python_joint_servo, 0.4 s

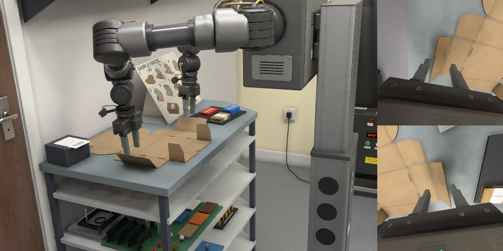R joints 91 30 -121 96 -54 0 -24, 520 -230 80, 0 11 -99, -3 -99 -11, 50. L joints 89 27 -118 92 -56 0 -26, 530 204 79, 0 -11 -99, -2 -99 11, 50. Torso joints 810. Base. Camera -297 1376 628, 43 -84 -32, -90 -44 -5
right.servo_j([1.581, 0.532, -2.109, 1.668, -0.944, 0.005, -0.422])
right.gripper.move(0.050)
left.servo_j([1.553, 0.470, -2.061, 1.612, -0.976, 0.008, -0.459])
left.gripper.move(0.050)
torso.move(0.810)
base.move(0.000, 0.000, 0.000)

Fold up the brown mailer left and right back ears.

right.servo_j([1.567, 0.337, -2.104, 1.310, -0.981, 0.170, -0.524])
left.servo_j([1.547, 0.270, -2.067, 1.242, -1.010, 0.169, -0.573])
